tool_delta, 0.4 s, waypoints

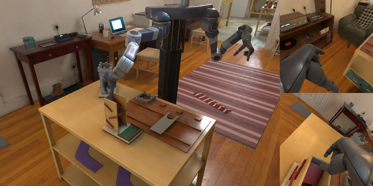R -179 593 1033, -5 100 2, -75 -5 66, 8, tips 15 30 125, 16 63 126, 7 43 72, -10 41 64, -22 39 58. L 745 536 1458, -51 82 -26, -45 0 89, 72, tips 15 13 123, 15 -105 124, 6 -44 74, -10 -40 66, -21 -39 60. Base. Camera 839, 0 50 87, 100 0 0

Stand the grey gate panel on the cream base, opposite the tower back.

R501501470500500500499t500500500i500500500m499500502r500500502l500500500 L500500500500500500500t500500500i500500500m500500500r500499499l500500500 B500500500
